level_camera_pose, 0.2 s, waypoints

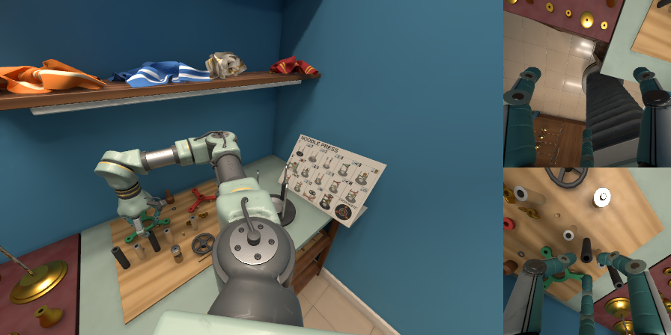R -351 484 391, 0 100 0, -60 0 -80, 38, tips 0 -27 147, 23 13 147, -23 13 147. L -421 298 -19, 0 100 0, 10 0 99, 142, tips 0 82 147, 71 -41 147, -71 -41 147. Base. Head -84 32. Camera 623, 0 53 85, 100 0 0
R412621348500600500440500420038t500500500i500500500m500500500 L395575245500600500510500599142t500500500i500500500m500500500 B500500500 E500500

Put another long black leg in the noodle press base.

R412621348500600500440500420037
